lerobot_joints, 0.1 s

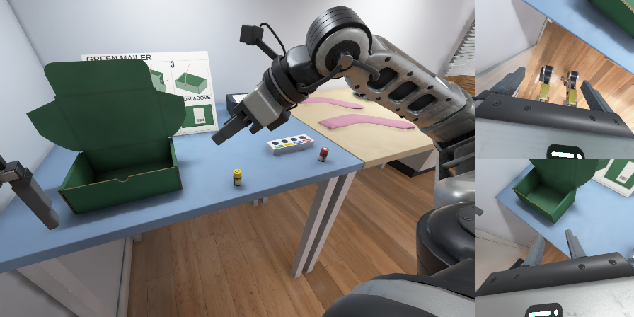R joints 65 81 -33 137 -88 72 23, 388 -223 187, 62 38 -69, 55 -83 3, 42. L joints 156 13 -146 107 153 -61 42, 388 113 142, 0 0 -100, 0 -100 0, 110. Torso joints 300. Base. Head -36 35. Camera 111 -52 351, 66 -48 -57, -59 -81 0
{"right_j1.pos": 65.1, "right_j2.pos": 81.1, "right_j3.pos": -33.0, "right_j4.pos": 136.8, "right_j5.pos": -87.9, "right_j6.pos": 72.2, "right_j7.pos": 23.0, "right_grip.pos": 38, "left_j1.pos": 155.5, "left_j2.pos": 13.3, "left_j3.pos": -146.3, "left_j4.pos": 107.1, "left_j5.pos": 152.7, "left_j6.pos": -61.2, "left_j7.pos": 41.6, "left_grip.pos": 100, "t1.pos": 300.4, "forward.pos": 0.0, "left.pos": 0.0, "turn_left.pos": 0.0, "pan.pos": -35.9, "tilt.pos": 34.9}

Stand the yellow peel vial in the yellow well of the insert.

{"right_j1.pos": 58.5, "right_j2.pos": 85.1, "right_j3.pos": -36.7, "right_j4.pos": 134.5, "right_j5.pos": -91.2, "right_j6.pos": 67.7, "right_j7.pos": 20.6, "right_grip.pos": 38, "left_j1.pos": 155.5, "left_j2.pos": 13.2, "left_j3.pos": -146.3, "left_j4.pos": 107.1, "left_j5.pos": 152.7, "left_j6.pos": -61.3, "left_j7.pos": 41.6, "left_grip.pos": 100, "t1.pos": 300.4, "forward.pos": 0.0, "left.pos": 0.0, "turn_left.pos": 0.0, "pan.pos": -35.9, "tilt.pos": 34.9}
